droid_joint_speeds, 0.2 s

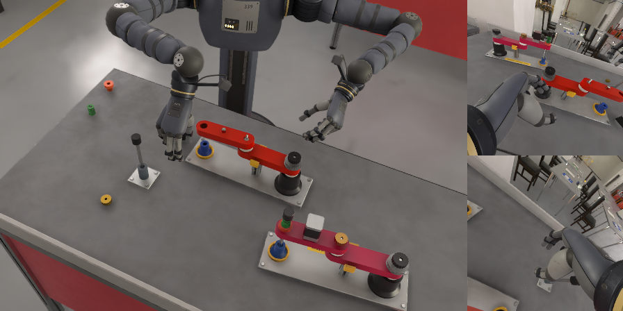R joints 103 20 -90 69 67 -80 68, 702 -107 201, 2 5 -100, 96 -29 0, 50, tips 15 14 124, 24 79 125, 6 80 126, -10 40 66, -21 40 59. L joints 76 80 -78 119 81 -31 70, 529 226 143, 13 -76 -64, -99 -17 0, 56, tips 15 -11 124, 24 -82 126, 6 -82 125, -10 -40 66, -22 -40 59. Torso joints 593. Base. Camera 1448 40 1077, -64 -1 -77, -8 100 5

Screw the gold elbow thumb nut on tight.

[-0.13, 0.11, 0.06, -0.52, 0.00, 0.28, -0.66, 0.48, 0.000, 0.000, 0.000, 0.000, 0.000, 0.000, 0.000, 0.000, 0.000, 0.000, 0.000, 0.000, 0.000, 0.000, 0.000, 0.00, 0.00, 0.00, 0.00, 0.01, 0.00, -0.01, 0.42, 0.000, 0.000, 0.000, 0.000, 0.000, 0.000, 0.000, 0.000, 0.000, 0.000, 0.000, 0.000, 0.000, 0.000, 0.000, 0.000, 0.000, 0.000, 0.00]
